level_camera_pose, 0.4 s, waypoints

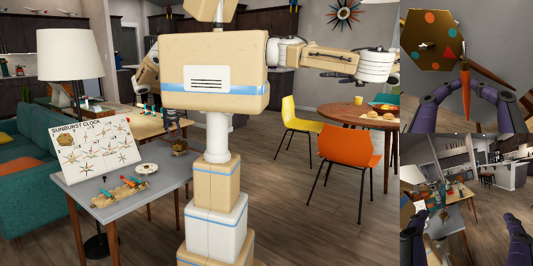R 577 143 1172, -55 14 82, 82 27 50, 126, tips 0 -74 146, 0 74 147. L -183 534 1622, 0 100 8, -99 -1 16, 8, tips 0 12 144, 0 -13 145. Base. Camera 637, -1 31 95, 100 2 0
R644536543445514582582527550126t500500500i500500500 L454633656500600508401499516008t500500500i500500500 B500500500

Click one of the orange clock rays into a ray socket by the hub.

L470638670500600500403500523000t500466476i500549459
